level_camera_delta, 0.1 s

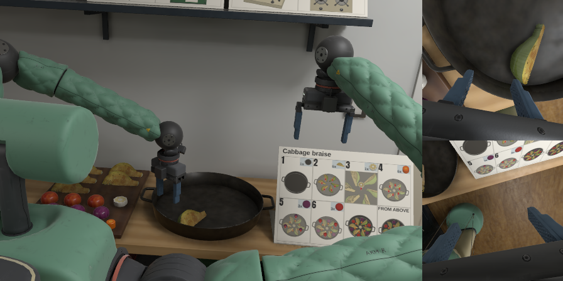R 299 325 914, 0 100 0, 100 0 -9, 110. L -108 613 1079, 0 100 0, 78 0 -62, 62. Camera 705, 2 36 93, 100 -5 0

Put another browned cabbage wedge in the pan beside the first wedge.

R500500501 L452501519500515500500
